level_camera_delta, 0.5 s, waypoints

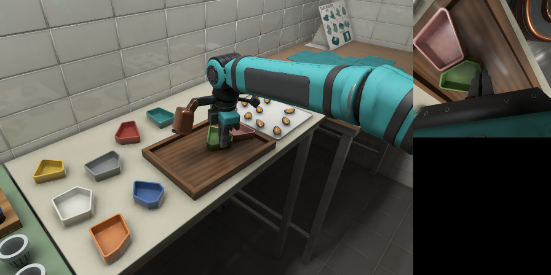R 52 499 700, 0 100 0, 32 0 -95, 4. Camera 539, 0 57 82, 100 0 0

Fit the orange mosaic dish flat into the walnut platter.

R500496500500499500516
